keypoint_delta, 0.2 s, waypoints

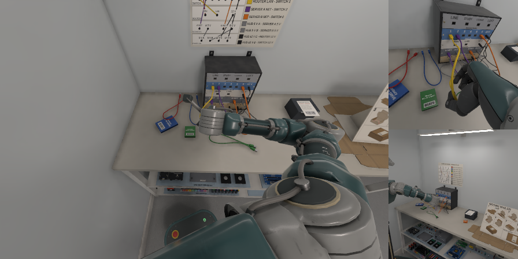R 36 482 390, -34 90 26, 61 -1 79, 8, tips 18 30 107, 18 64 108, 7 44 74, -10 40 66, -22 39 60. Base. Camera 633, 0 82 58, 100 0 0

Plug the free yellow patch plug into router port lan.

R517499502510503505507504496t500502500i500499500m499500500r500500501l501500500 B500500500
